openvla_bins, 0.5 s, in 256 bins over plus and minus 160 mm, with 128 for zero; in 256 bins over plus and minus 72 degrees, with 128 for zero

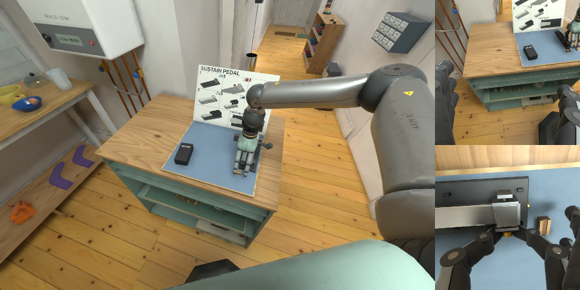R 117 62 723, -4 70 71, -29 67 -68, 12, tips 0 -16 145, 23 78 145, 0 13 147, -23 78 145. L -479 54 262, 36 -26 90, 88 41 -24, 126, tips 0 76 145, 23 -74 147, 0 -74 147, -23 -74 147. Head -11 48. Camera 628, 0 -67 -75

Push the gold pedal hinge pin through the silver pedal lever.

126 127 129 128 128 128 38 128 125 128 128 142 120 128 131 128 128 141 121 128 128 128 128 128 128 255 128 128 128 128 128 128 128 128 128 128 128 128 128 128
